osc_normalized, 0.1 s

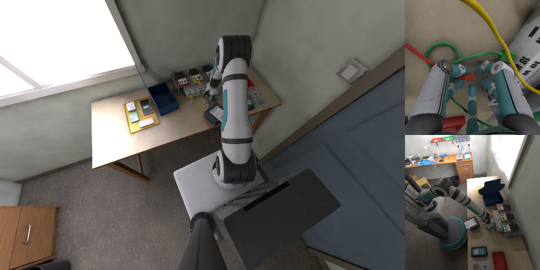R 661 -247 871, 30 -9 -95, 76 -58 30, 35, tips 0 -25 145, 25 -8 146, 15 21 146, -15 20 146, -25 -8 146. Base. Camera 0 157 1666, 41 -21 -89, -44 -90 0

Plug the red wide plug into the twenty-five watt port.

[-0.003, 0.005, 0.000, 0.014, 0.004, -0.018, 0.36, 0.000, -0.011, 0.005, 0.000, 0.000, 0.000, -0.004, -0.007, 0.002, -0.005, 0.009, 0.008, 0.007, 0.000, 0.002, 0.000, 0.000, 0.000]
